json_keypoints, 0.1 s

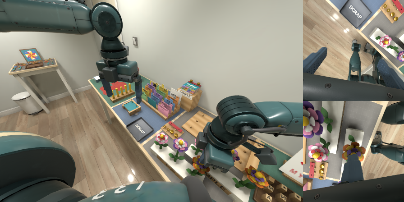R 300 -84 196, 0 0 -100, -100 1 0, 0. L 353 222 341, 0 0 -100, 0 -100 0, 110. Base. Camera 110 29 550, 74 27 -62, 34 -94 0
{"right": {"points": [300.4, -83.9, 316.1, 310.2, -84.1, 196.0, 290.2, -84.0, 196.1]}, "left": {"points": [352.7, 222.1, 460.6, 353.0, 157.0, 340.6, 352.7, 287.0, 340.6]}, "base": [0.0, 0.0, 0.000]}

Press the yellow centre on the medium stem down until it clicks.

{"right": {"points": [300.2, -83.8, 313.6, 309.9, -84.3, 193.6, 289.7, -84.1, 193.7]}, "left": {"points": [352.8, 222.1, 460.3, 353.1, 157.1, 340.3, 352.8, 287.1, 340.3]}, "base": [0.0, 0.2, 0.000]}
